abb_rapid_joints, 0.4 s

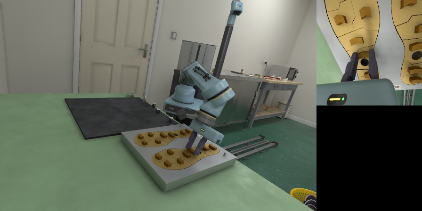R joints -6 75 47 31 -90 89 -137, 807 157 45, 28 -21 -94, -60 -80 0, 26. Torso joints 401. Camera 1356 172 336, -92 -25 -31, -31 94 17
MoveAbsJ [-5.8,75.4,46.8,31.1,-90.4,89.0,-137.5], vmax, fine, tool0;
g_MoveTo 25.6;
Set_torso [401.3];

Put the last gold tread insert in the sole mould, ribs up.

g_MoveTo 40.6;
